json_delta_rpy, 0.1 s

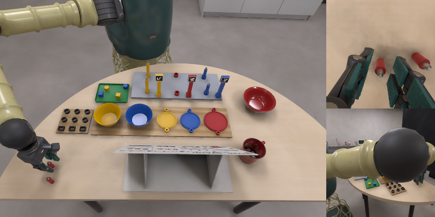R 724 -607 42, 0 0 -100, 85 -52 0, 34. Camera 1148 -331 827, -53 24 -81, 36 93 4

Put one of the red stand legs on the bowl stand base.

{"arm": {"position": {"x": -0.3, "y": 0.2, "z": -1.1}}}
